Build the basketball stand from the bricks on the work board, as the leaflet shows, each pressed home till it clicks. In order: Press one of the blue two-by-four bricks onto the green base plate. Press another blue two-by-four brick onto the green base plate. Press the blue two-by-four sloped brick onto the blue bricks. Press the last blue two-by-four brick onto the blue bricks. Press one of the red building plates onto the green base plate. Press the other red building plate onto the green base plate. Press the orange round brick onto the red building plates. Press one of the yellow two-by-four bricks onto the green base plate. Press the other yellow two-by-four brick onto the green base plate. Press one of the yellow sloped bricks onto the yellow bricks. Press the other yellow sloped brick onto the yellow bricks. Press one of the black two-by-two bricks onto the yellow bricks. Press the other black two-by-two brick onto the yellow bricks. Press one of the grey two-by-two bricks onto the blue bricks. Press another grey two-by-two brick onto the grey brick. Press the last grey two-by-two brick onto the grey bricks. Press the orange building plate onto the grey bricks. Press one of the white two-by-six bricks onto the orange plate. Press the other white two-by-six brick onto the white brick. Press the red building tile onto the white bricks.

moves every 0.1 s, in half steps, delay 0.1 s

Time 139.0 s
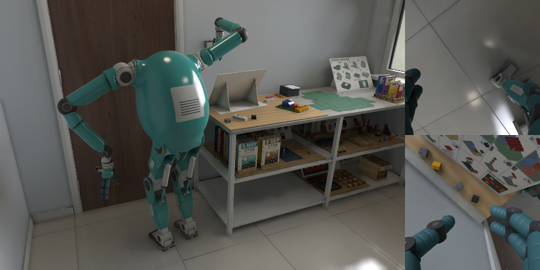C522 R530587833500600500465500406045t500469645i512530646m488531646e558544767 L370740636500600500524500597126t500575645i512426647m488426647e330619636

R525548520500504500500
R533562528500508500500
R540574534500510500500
R543582537500510500500
R544586537500508500500
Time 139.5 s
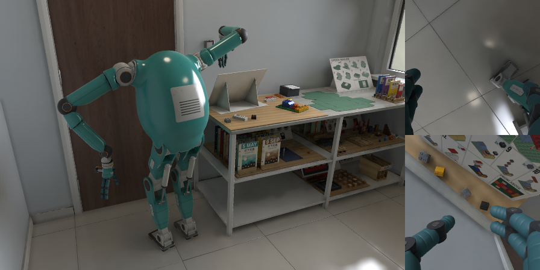C522 R538603840500600500459500409045t500469645i512530646m488531646e558545769 L370740636500600500524500597126t500575645i512426647m488426647e330619636

R544586537502508499500
R545584539502510499500
R545584539500510500500
R544586537500510500500
R544586537501510498500
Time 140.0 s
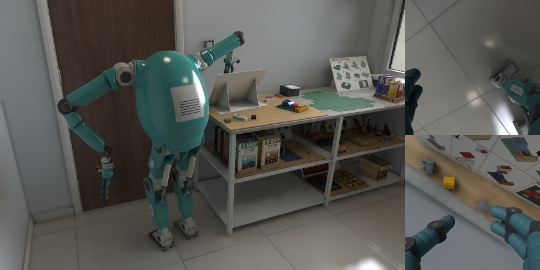C522 R550627851499600499451499413045t500469645i512530646m488531646e556551778 L370740636500600500524500597126t500575645i512426647m488426647e330619636

R542586535501510498500
R540586534502510499500
R533580528502508499500
R525570520500506500500
R514556511500504500500
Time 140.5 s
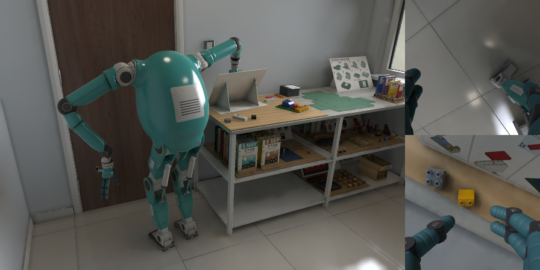C522 R561649860500600500443499418045t500469645i512530646m488531646e551561792 L370740636500600500524500597126t500575645i512426647m488426647e330619636

R506540505
R502520499
hold
hold
hold
R502516501502506499500
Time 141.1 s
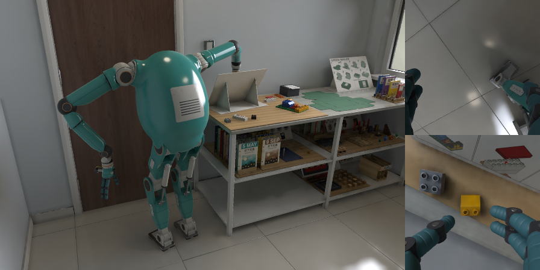C522 R562657861500600500442500418045t500469645i512530646m488531646e549566796 L370740636500600500524500597126t500575645i512426647m488426647e330619636

R505534503502510499500
R504540501
R502536499
R499526498
R500518500
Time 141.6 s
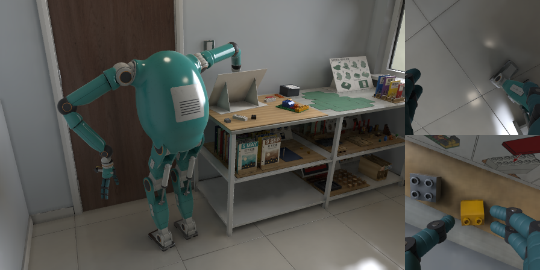C522 R563664862500600500439500421045t500469645i512530646m488531646e547570798 L370740636500600500524500597126t500575645i512426647m488426647e330619636

R500510500
hold
hold
hold
R502498499t500505500i500496500m500495500
R502498501498500501500
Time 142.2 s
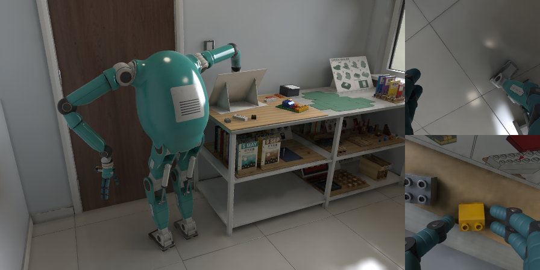C522 R563667862500600501439501421045t500469645i512530646m488531646e547571799 L370740636500600500524500597126t500575645i512426647m488426647e330619636

Rt500505500m500495500
Rt500505500i500496500m500495500
Rt500505500m500495500
Rt500505500i500496500m500495500
Rt500505500i500496501m500495500
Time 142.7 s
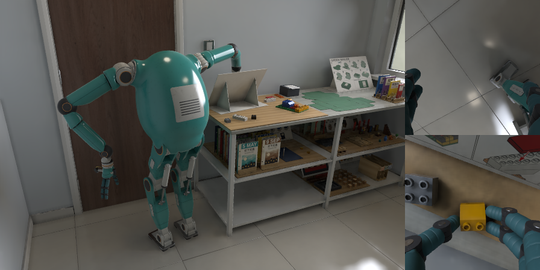C522 R563666862500600500439500421030t500477645i512524646m488523647e547571799 L370740636500600500524500597126t500575645i512426647m488426647e330619636

R500498500t500499500i500500501m500501500
R500488500t500511496i500493498m500492497
R499476498500502500500t500522491i500485494m500483494
R496456495500512500500t500529486i500478491m500477491
R494438487499524498500
R486424473501540498500t500528486m500477491
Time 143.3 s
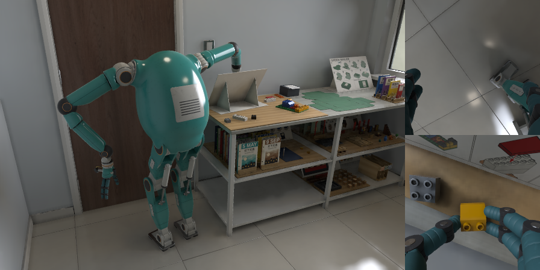C522 R563661861500600500436500423026t500479645i512522646m488522646e548568797 L370740636500600500524500597126t500575645i512426647m488426647e330619636

R477416459502556499500i500478492
R473414452500564500500t500527487m500476491
R471414446500566500500e527452431
R469416447500564500500
R471418444500564500500
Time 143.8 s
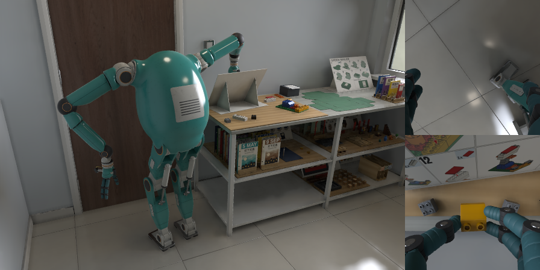C522 R557639850500600501407501464025t500480645i512522646m488522646e555552781 L370740636500600500524500597126t500575645i512426647m488426647e330619636

R471418444500566500500
R469418447500564500500
R469418445498564501500
R471418444498566501500
R471418444501566502500
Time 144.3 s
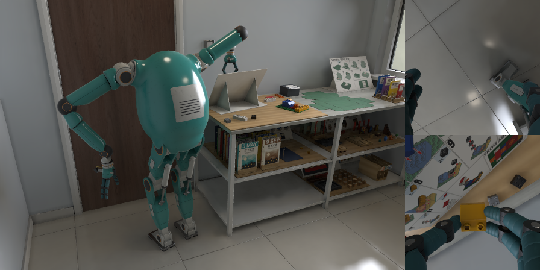C522 R548616834501600501403501523025t500480645i512522646m488522646e557541763 L370740636500600500524500597126t500575645i512426647m488426647e330619636

R469420447500562500500e500482444
R472426454500556500500e525524457
R478440463500548500500e539552476
R486456473501536502500e530546489
R488472483498524501500e516528497
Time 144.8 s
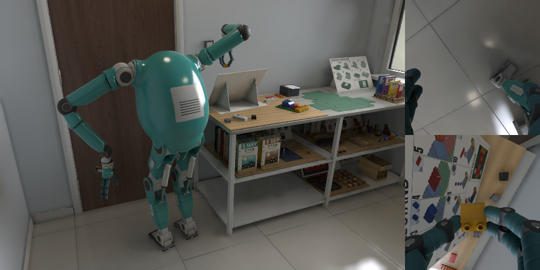C522 R541596820501600501429500571025t500480645i512522646m488522646e560541749 L370740636500600500524500597126t500575645i512426647m488426647e330619636

R493486492498512501500e507514502
R498496499
hold
hold
R500500500 B497500500
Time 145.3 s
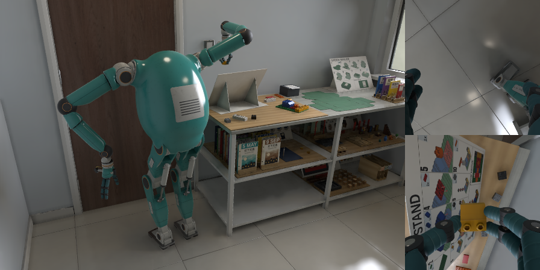C522 R539592818500600500437500578025t500480645i512522646m488522646e563545749 L370740636500600500524500597126t500575645i512426647m488426647e330619636

B491501500
B482502500
B472502500
B463502500
B455503500
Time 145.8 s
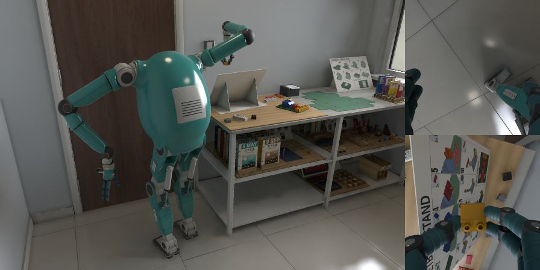C522 R543592812500600500437500578025t500480645i512522646m488522646e566545742 L374740630501600500524500597126t500575645i512426647m488426647e334619630

B448504500
B442505500
B438505500
B435505500
B434505500
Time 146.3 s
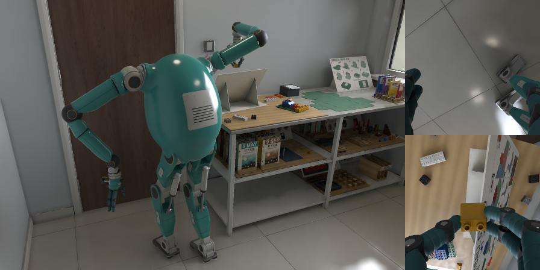C522 R558592787500600500437500578025t500480645i512522646m488522646e581545717 L389740605500600500524500597126t500575645i512426647m488426647e349619604

B432505500
B433505501
B435505501
B439504500
B444504500
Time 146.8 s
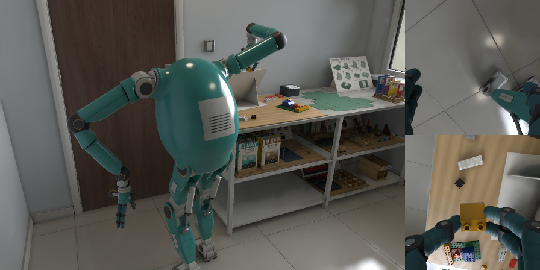C522 R577592755500600500437500578025t500480645i512522646m488522646e600545686 L408740573500600500523500597126t500575645i512426647m488426647e368619573

B450504500
B458503500
B466502500
B475502500
B484502500
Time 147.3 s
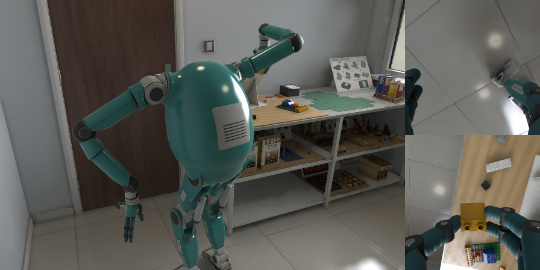C522 R591592732500600500437500578025t500480645i512522646m488522646e614545664 L422740551500600501523499597126t500575645i512426647m488426647e381619550

B493501500
B498499501
B498496502
B496492503
Rt500527488i500477491 B493489504
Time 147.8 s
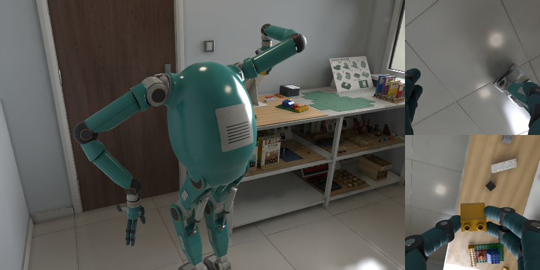C522 R592592730500600500437500578025t500480645i512522646m488522646e617545660 L425740547500600500523500597126t500575645i512426647m488426647e384619547

B491486506
B489483507
B488481508
B487478509
B485475511
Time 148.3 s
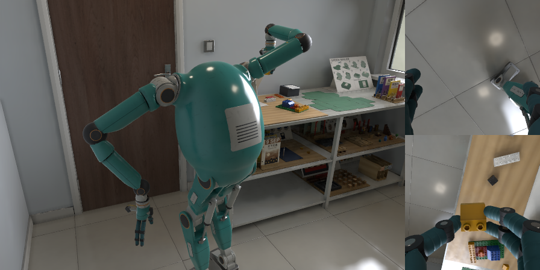C522 R599592732500600500435500576025t500480645i512522646m488522646e625545664 L436740546500600500521500598126t500575645i512426647m488426647e395619545

B484472512
B483471513
B482469513
B480467514
B479465515
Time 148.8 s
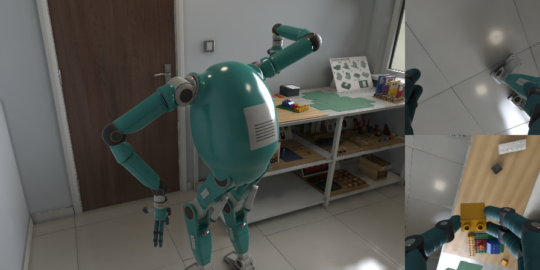C522 R611592738500600500432500573025t500480645i512522646m488522646e640545671 L456740545500600500516500599126t500575645i512426647m488426647e416619542

B479464515
B478462516
B478461516
B477461517
B477461517
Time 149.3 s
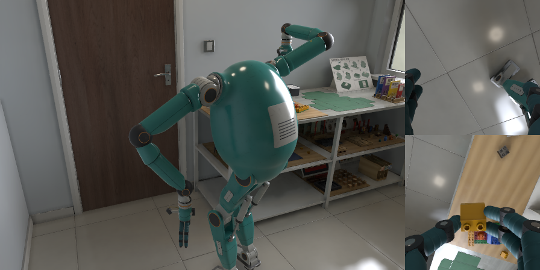C522 R627592747500600500428500569025t500480645i512522646m488522646e659545681 L483740544500600500511500599126t500575645i512426647m488426647e443619539

B477461517
B477461516
B477461516
B478461516
B479463516
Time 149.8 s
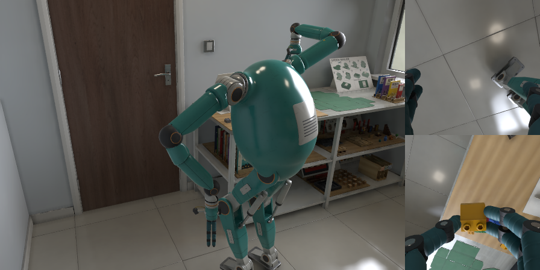C522 R642592757500600500423500564025t500480645i512522646m488522646e679545694 L512740546500600500504500600126t500575645i512426647m488426647e473619538

B479464516
B480466515
B481468514
B482470513
B483472512
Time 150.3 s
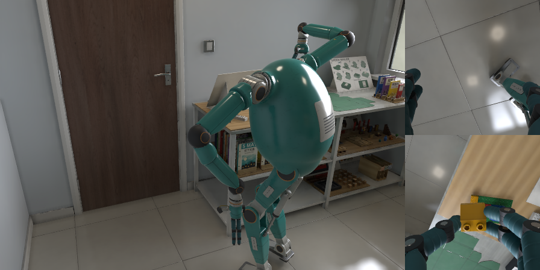C522 R656592767500600500420500560025t500480645i512522646m488522646e696545706 L538740549500600500498500600126t500575645i512426647m488426647e499619538

B484473511
B486476510
B488479509
B490482508
B491485506
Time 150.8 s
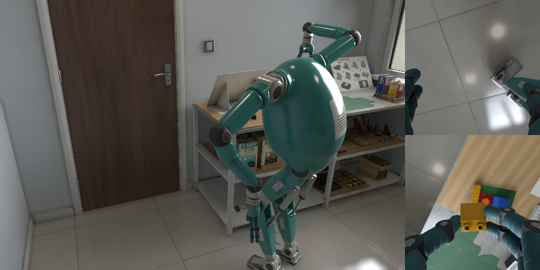C522 R665592775500600500417500556025t500480645i512522646m488522646e707545716 L557740552500600500494500600126t500575645i512426647m488426647e518619540

B492488505
B494491504
B497494503
B499497501
hold
